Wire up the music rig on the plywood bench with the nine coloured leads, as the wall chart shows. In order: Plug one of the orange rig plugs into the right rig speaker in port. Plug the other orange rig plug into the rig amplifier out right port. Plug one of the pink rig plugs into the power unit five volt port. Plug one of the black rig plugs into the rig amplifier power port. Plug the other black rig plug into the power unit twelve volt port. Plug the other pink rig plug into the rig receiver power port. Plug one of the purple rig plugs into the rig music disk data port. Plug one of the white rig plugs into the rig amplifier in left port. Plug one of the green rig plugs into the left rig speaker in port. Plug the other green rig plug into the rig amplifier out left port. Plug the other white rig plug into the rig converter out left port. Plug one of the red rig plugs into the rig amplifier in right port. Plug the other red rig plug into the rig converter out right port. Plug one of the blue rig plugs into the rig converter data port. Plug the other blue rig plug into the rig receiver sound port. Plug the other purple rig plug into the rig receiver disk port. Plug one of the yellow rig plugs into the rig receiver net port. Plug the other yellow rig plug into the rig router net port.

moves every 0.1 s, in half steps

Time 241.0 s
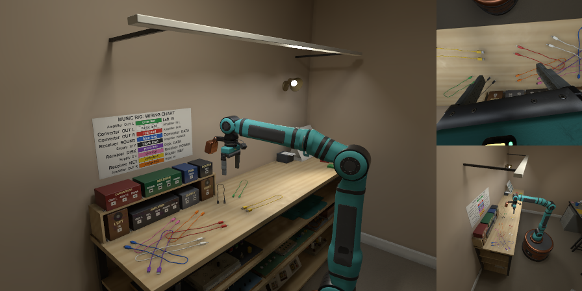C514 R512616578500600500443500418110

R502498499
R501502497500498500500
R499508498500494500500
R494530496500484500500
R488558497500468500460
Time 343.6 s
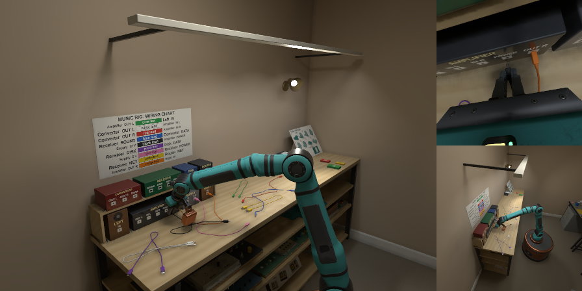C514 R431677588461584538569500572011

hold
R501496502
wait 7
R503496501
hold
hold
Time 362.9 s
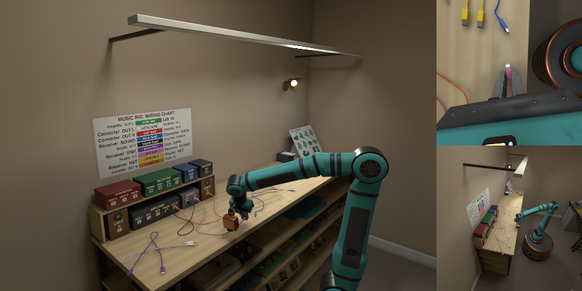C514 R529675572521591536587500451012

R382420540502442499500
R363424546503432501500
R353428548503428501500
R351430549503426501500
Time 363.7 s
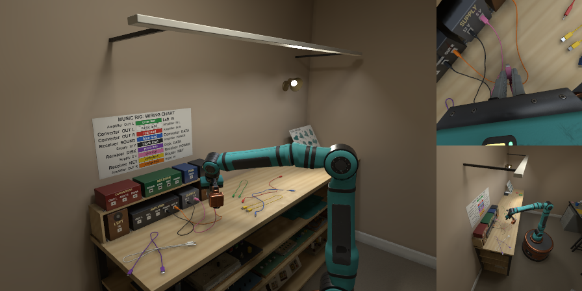C514 R483652587490590542597499526012

R350434547502426504500
R356442549502430504500
R367452546502438504500
R395468539502454504500
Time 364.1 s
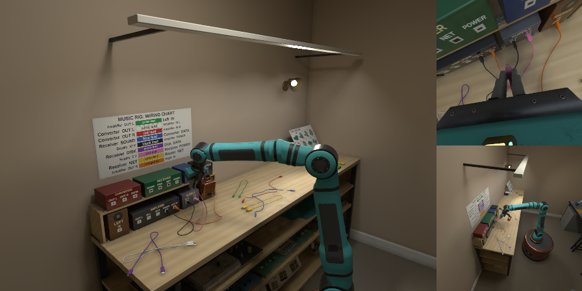C514 R459642595473590534579500562012

R426484530502470504500
R457494521501484502500
R478498514
R489498509
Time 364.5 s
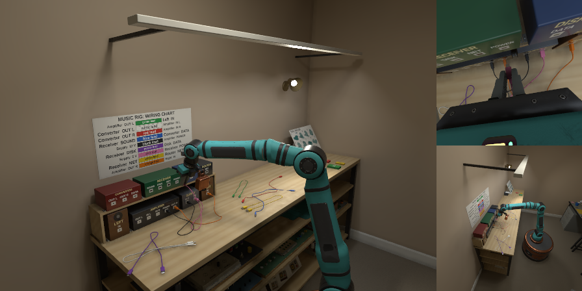C514 R449641599468590531570500571012

hold
R499500503
hold
R501498502
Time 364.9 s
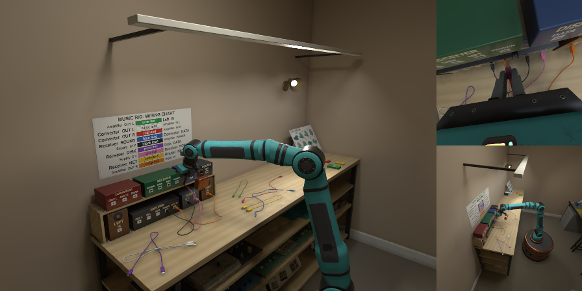C514 R448641600468590530570500572012

hold
hold
hold
R501498502
R499498503
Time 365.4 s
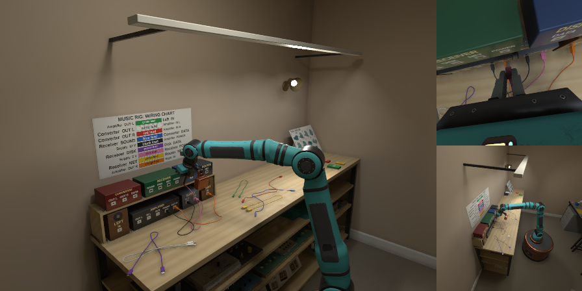C514 R448641601468590530570500572012

R495498509502498499500
R492496512
R488496514
R488496514
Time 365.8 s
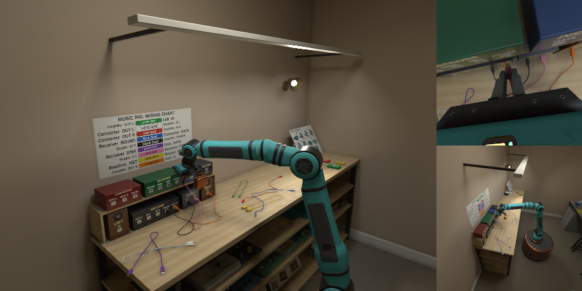C514 R446641602468590531569500572012

R487498514
R487498514
R487498514
R487496514
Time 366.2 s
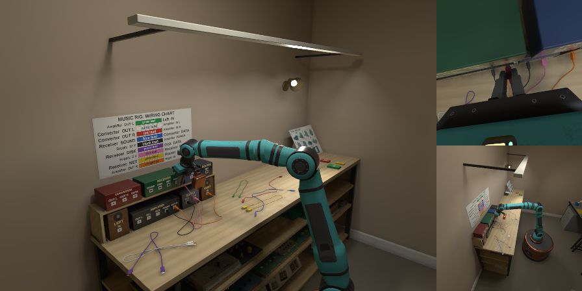C514 R443641605468590531569499572012

R487496514
R487498514
R487498514
R488498514
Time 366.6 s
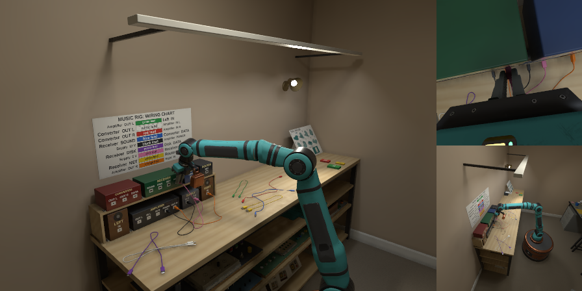C514 R442641606469590530569499572012

R494498507
R499498503
R501498502
R504498498
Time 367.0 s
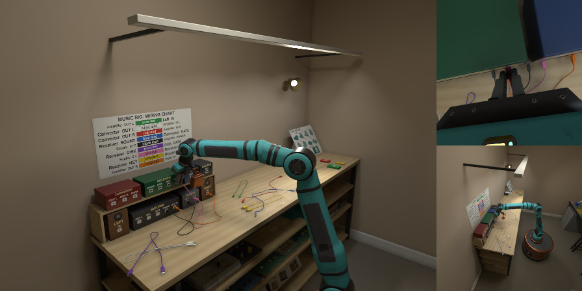C514 R442641606469590530569499572012

R504498498502500504500
hold
hold
hold
R504498498500500500513
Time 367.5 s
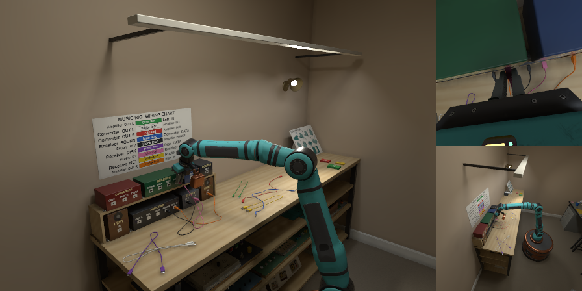C514 R442641606468590531569500572012

hold
hold
hold
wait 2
R504492498
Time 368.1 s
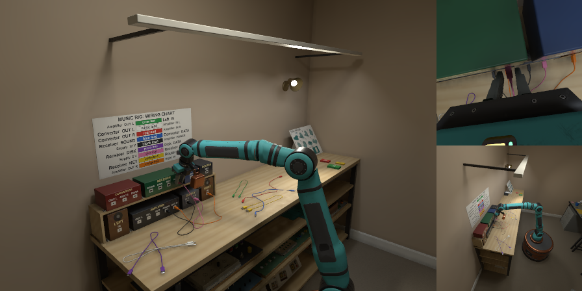C514 R442641606468590531569500572025

R507486495
R514472487500502500500
R518462475499502498504
R514462452497506497500
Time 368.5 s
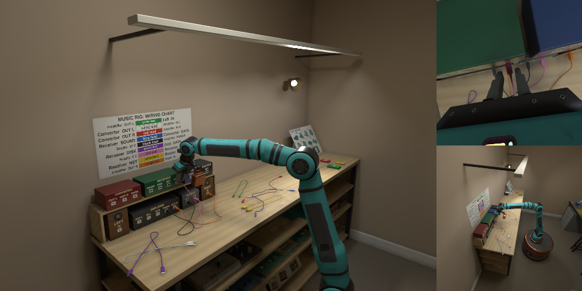C514 R444637604469590531570500572029

R506474428493512494500
R491502397487522490500
R476526373483528486500
R465544354479532483500
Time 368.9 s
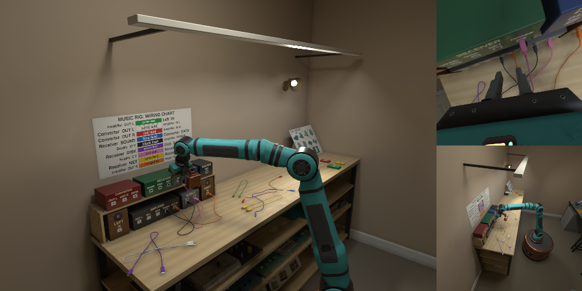C514 R441638587477593528578500563029

R461550343478534483500
R459552339476536484500
R458552337476536484500
R458554337475536487500
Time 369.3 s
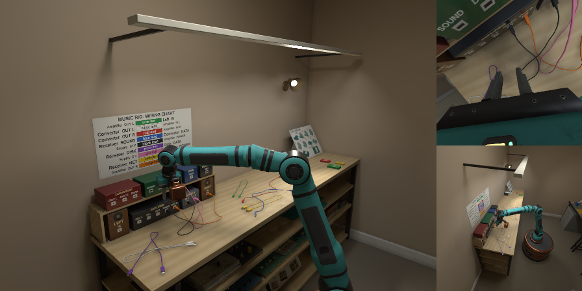C514 R434646561491598519589500545029

R457554335473536488500
R456552336472536490500
R456552336472536490500
R456552336471536493500
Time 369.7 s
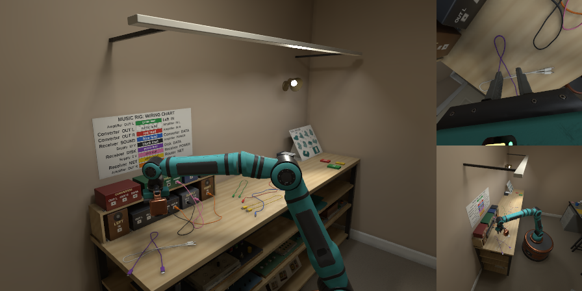C514 R427654537498600507596500528029

R453552335472536495500
R453550335470538496500
R453552335469536498500
R453556340470536500500
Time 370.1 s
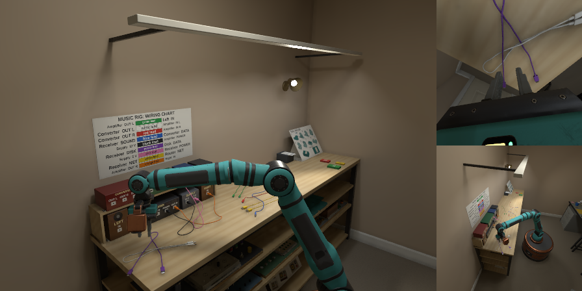C514 R418664507501599489600500505029

R454558348472534501500
R461558369475530502500
R468554396479524502500
R480542434
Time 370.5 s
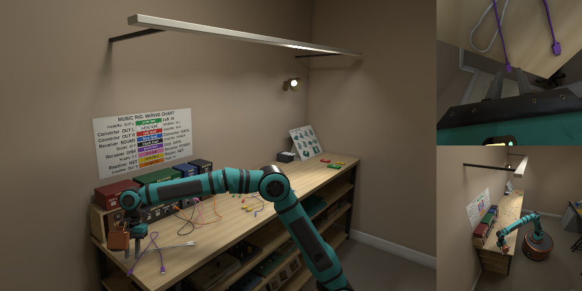C514 R411674487497597477599500488029

R490528463492508501500
R498516486
hold
hold
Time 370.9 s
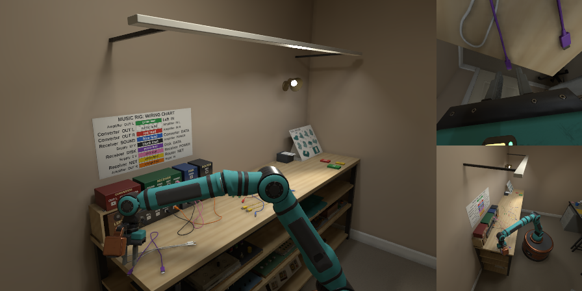C514 R410677483497597475599500486029

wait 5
R502496504
hold
hold
hold
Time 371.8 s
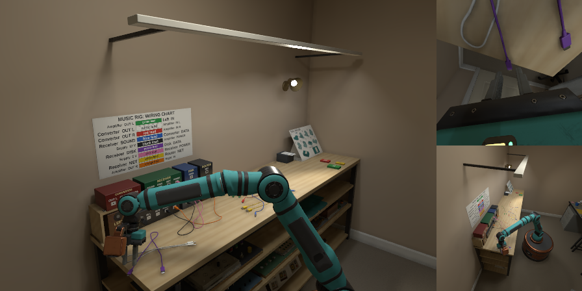C514 R410677484497597475599500486029

hold
R504502498
R504508500
R504520500
R503530501
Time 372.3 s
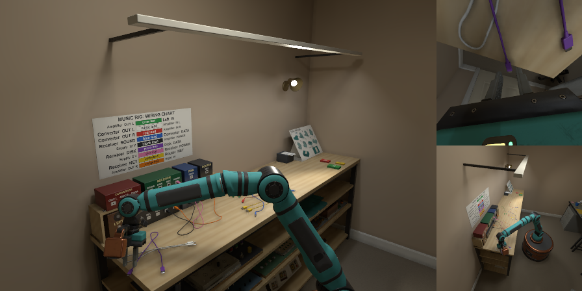C514 R410680484496597475599500486029

R503534501
R503530501
R503520501
R503512501
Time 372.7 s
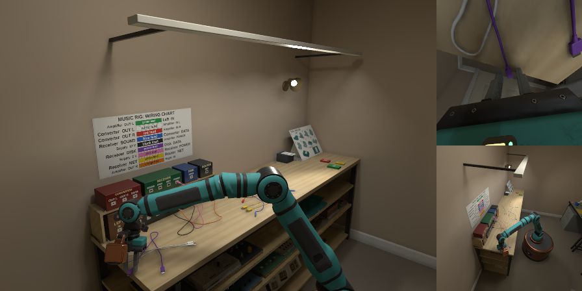C514 R410685484497597475599500486029

hold
hold
hold
R503496501498500501471
hold
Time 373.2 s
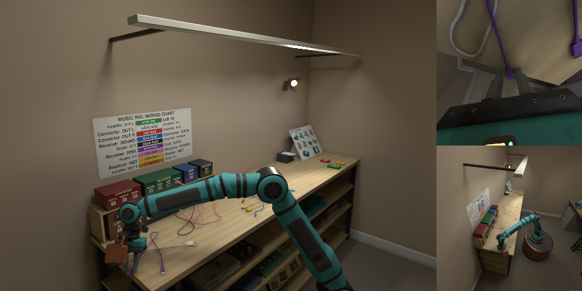C514 R410686484496597475599500486019

hold
R502496499
hold
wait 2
R503492501
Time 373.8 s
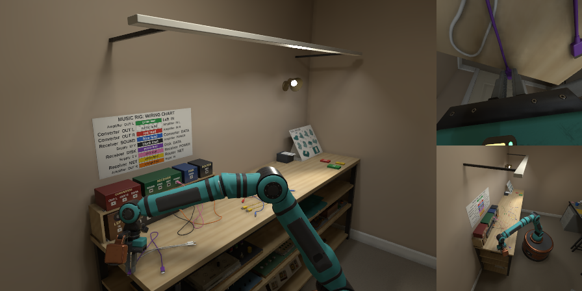C514 R410686484496597474599500486012

R503484501
R504466505
R507444510503502501500
R513418520506502499500
